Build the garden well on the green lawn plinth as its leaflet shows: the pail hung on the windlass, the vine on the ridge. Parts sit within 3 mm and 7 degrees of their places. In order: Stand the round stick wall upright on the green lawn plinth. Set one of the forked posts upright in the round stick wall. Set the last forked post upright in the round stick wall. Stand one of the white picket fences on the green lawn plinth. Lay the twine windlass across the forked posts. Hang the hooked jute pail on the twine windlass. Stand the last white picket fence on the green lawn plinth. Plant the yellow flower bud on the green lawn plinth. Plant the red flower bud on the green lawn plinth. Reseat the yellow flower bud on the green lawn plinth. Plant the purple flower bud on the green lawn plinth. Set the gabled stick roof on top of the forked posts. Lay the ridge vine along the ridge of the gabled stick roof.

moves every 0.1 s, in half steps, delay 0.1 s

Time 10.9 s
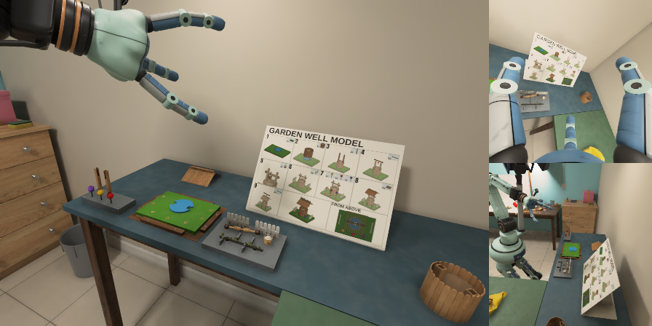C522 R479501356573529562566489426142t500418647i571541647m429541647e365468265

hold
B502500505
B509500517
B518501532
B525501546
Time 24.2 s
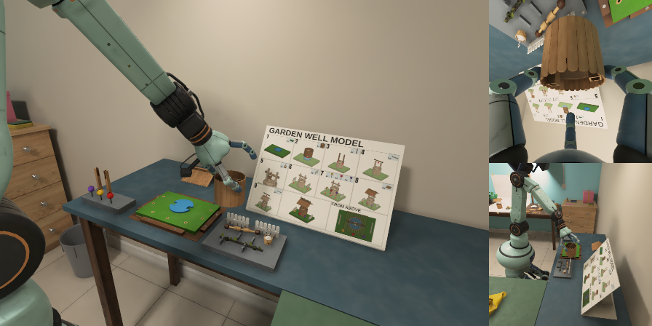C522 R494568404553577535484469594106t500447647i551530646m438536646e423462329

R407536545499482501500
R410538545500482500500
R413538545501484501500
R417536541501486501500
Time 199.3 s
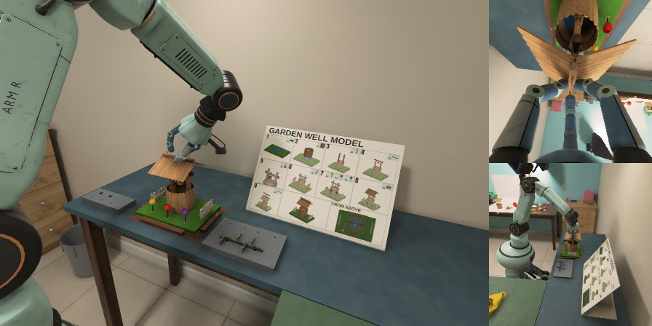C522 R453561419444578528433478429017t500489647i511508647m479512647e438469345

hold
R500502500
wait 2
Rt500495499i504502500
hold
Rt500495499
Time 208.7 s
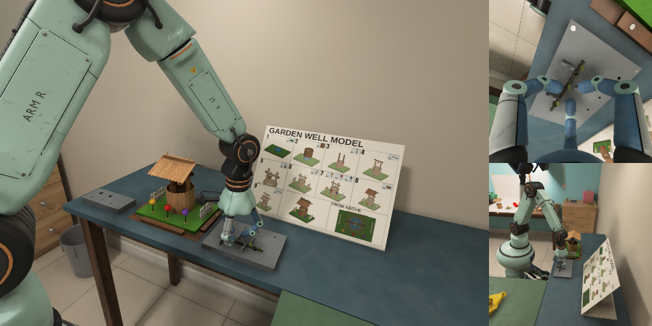C522 R499603380501600500540499592026t500479633i518510633m482511633e450475349

R500510500
hold
hold
hold
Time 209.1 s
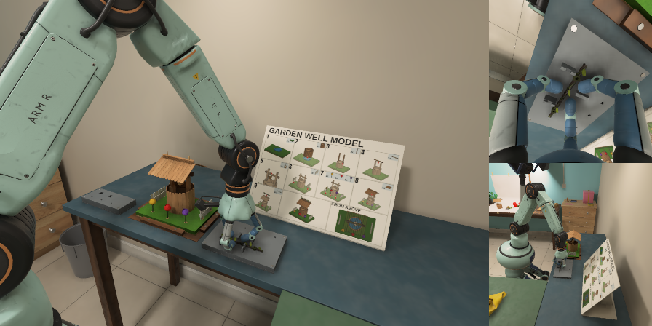C522 R499606380501600500540499592026t500479633i518510633m482511633e452476350

R500502500
R500504500
R500508500
R500508500
R500500500
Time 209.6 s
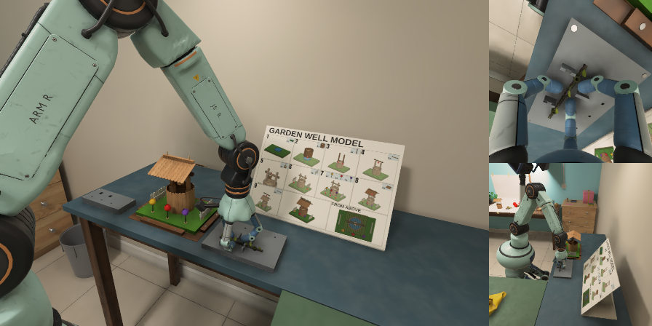C522 R499607380501600501540499592026t500479633i518510633m482511632e452477350

hold
R500500500
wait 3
Rt500505500i496498500m504497500
R500500500499500501500
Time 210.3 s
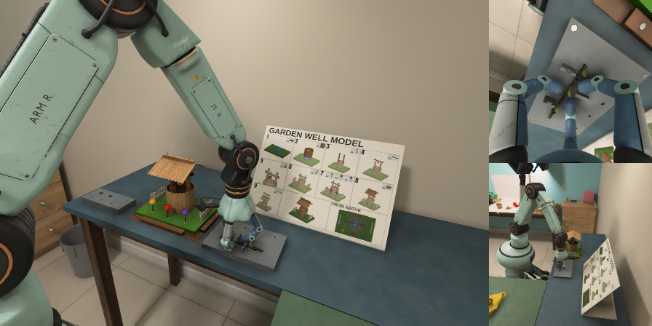C522 R499606380501600500540499592026t500479633i518510633m482511633e452477350

Rt500505500i495497500m504497500
Rt500504500i495497500m505497500
Rt500504500i495497500m505498500
Rt500504500i495497500m505498500
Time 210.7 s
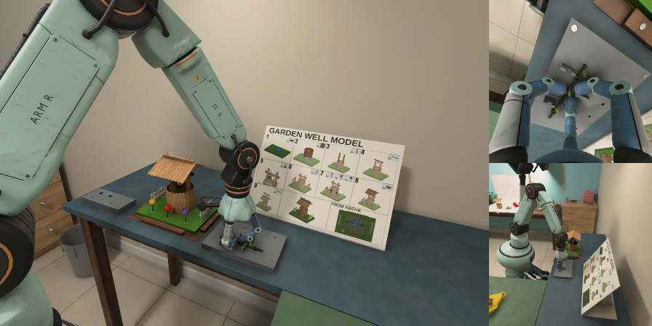C522 R499606380501600500540500592014t500485633i513507633m487507633e452477350

Rt500504500i495497500m505497500
R500502500t500499500i495497500m505497500
R500502500i499499499m505497499
Rt500501499i498498498m501499498
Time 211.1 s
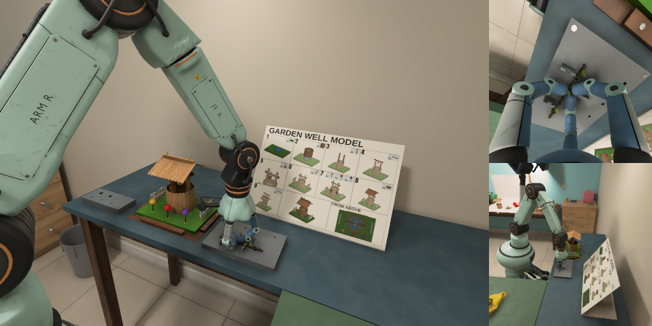C522 R499606380501600500540500592007t500487633i509505634m491506634e452477350

Rt500505498i496497496m504498496
Ri494497496m505497496
Rt500505498
hold
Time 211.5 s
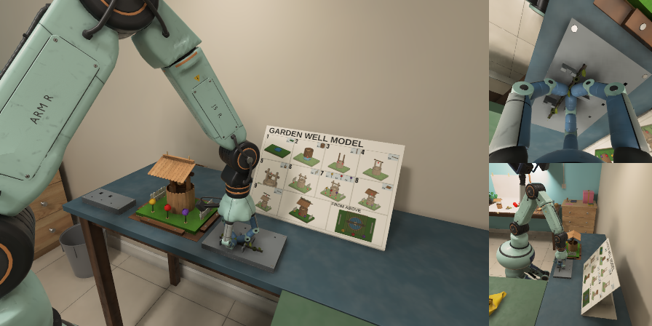C522 R499607380500600500540500592005t500488633i508505633m493505632e452477350

R500502500m504497497
hold
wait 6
R500492500
R500484500
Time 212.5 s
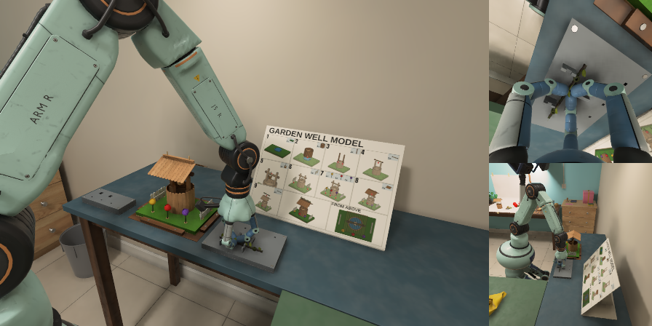C522 R498606380500600500540500592004t500488633i507505632m493505632e452477350

R500480503
R499476501
R496470504
R493460507
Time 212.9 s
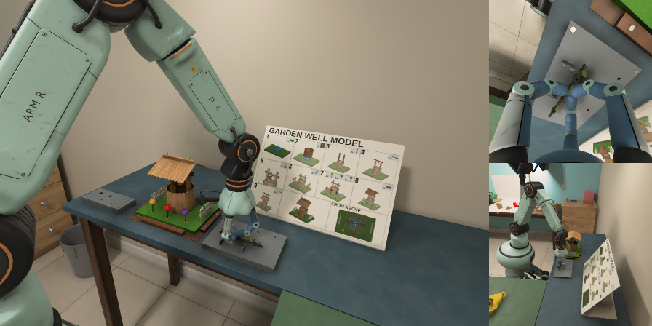C522 R498602380501600500540500592004t500488633i507505632m493505632e450475348

R486442514
R477426519
R473414524
R470406526
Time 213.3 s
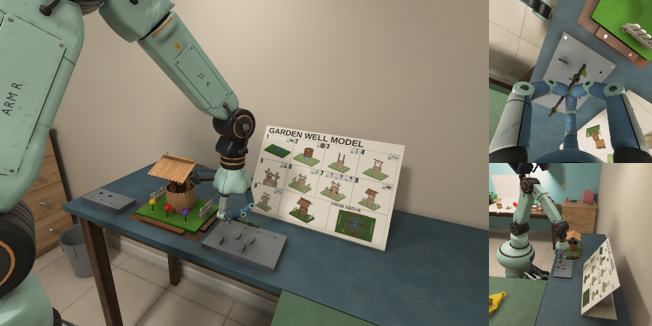C522 R494587383501600500540500592004t500488633i507505632m493505632e442470344

R468404528501500501500
R467406529
R461412535
R453422540
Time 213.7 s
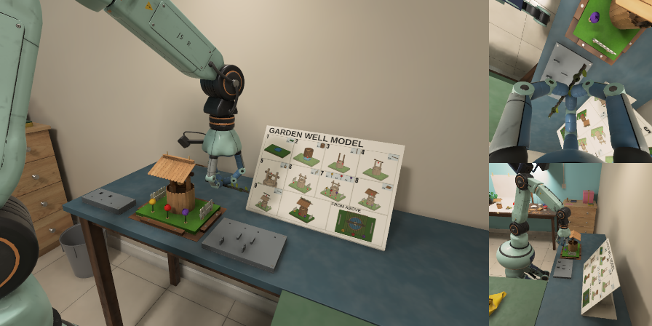C522 R487566390501600501540499592004t500488633i507505632m493505632e431465336

R441442551500498500500
R430464560
R423486567501500501500
R423500567
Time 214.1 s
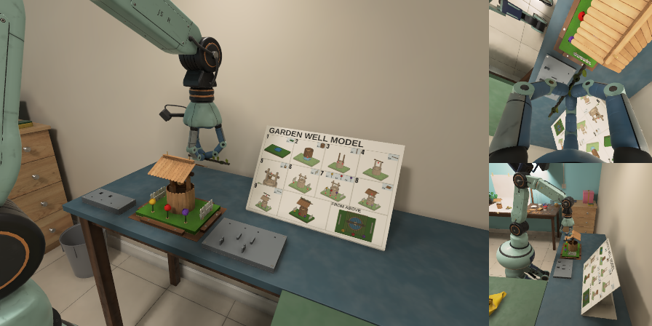C522 R475555400502600501539499592004t500488633i507505633m493505632e426463333

R424510565
R430512563
R438512554
R450514543
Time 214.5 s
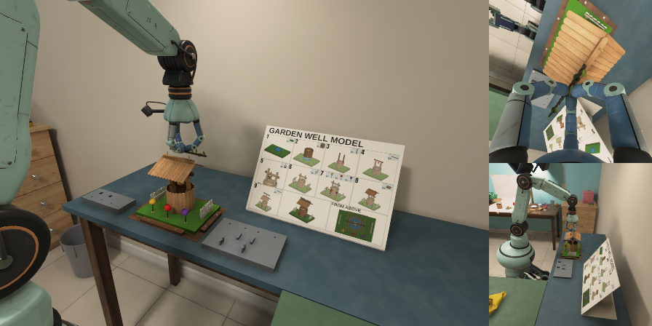C522 R456556415501600501539499592004t500488633i507505633m493505632e426465338

R463512531
R476508521
R489502511503498500500
hold
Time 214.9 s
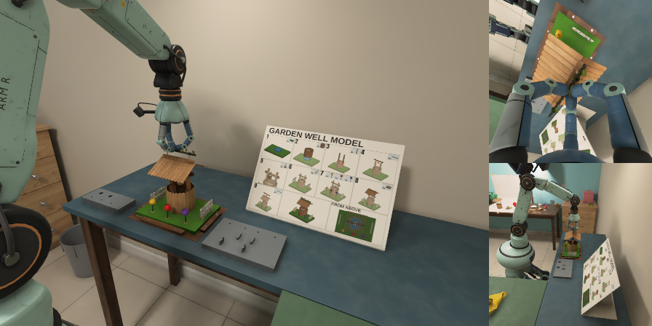C522 R449558422501600501539498592004t500488633i507505633m493505632e426466342

R500500500501500501500
hold
hold
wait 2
R500500497506500494500
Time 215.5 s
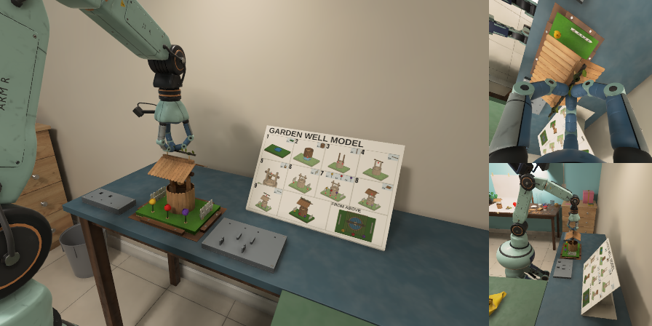C522 R449558422501600502539498592004t500488633i507505633m493505632e426466342

R500498497510500490500
R500498497507500493500
hold
hold
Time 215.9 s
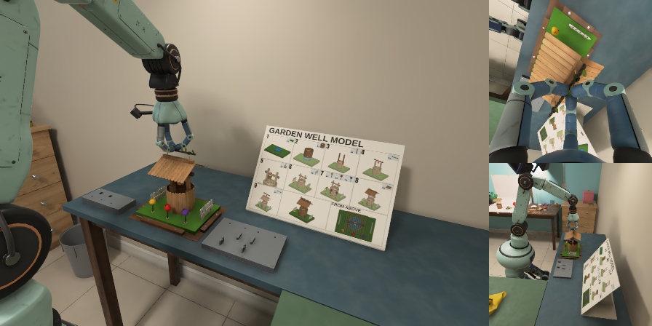C522 R449558421505600507539491592004t500488633i507505633m493505632e425465339

hold
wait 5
R499502501
R499504501500502497500
R500504500
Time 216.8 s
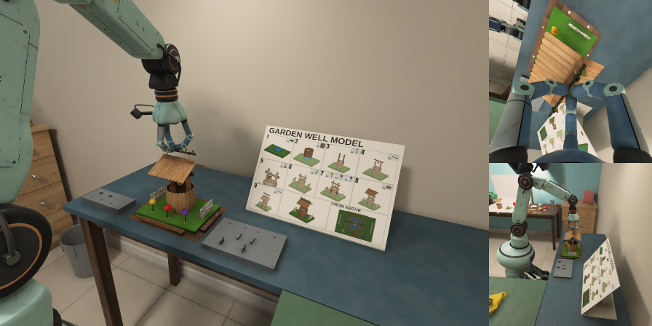C522 R449558422505600507539491592004t500488633i507505633m493505632e425465339

R499504499
R500504500
R501504501
hold
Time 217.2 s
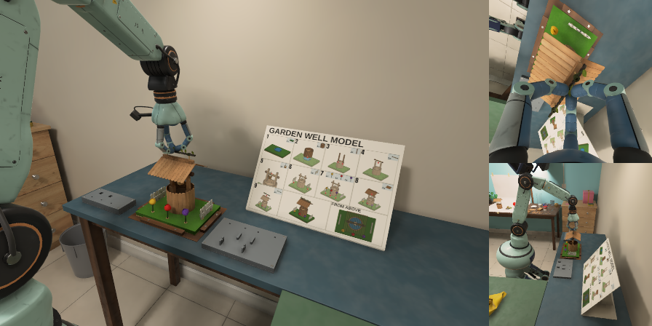C522 R449559422507600507539491591004t500488633i507505633m493505632e425465339

R499502499
hold
R500500497
R499500499
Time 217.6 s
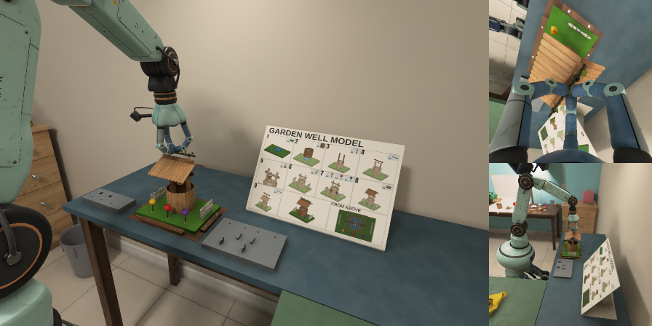C522 R449560422507600507539491591004t500488633i507505633m493505632e425465339

R500502500
R500502503
R501502504
R501502501
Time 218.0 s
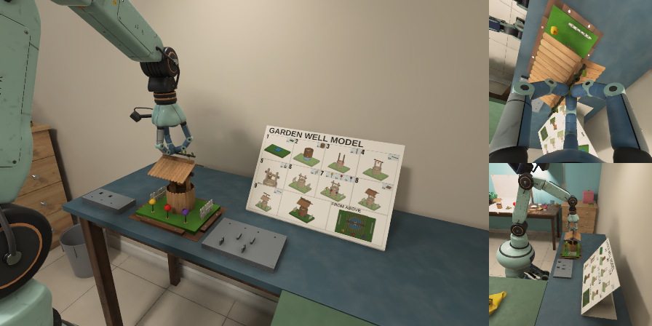C522 R449560421507600507539491591004t500488633i507505633m493505632e425465339

hold
R500500497t500504497m503496497
hold
hold
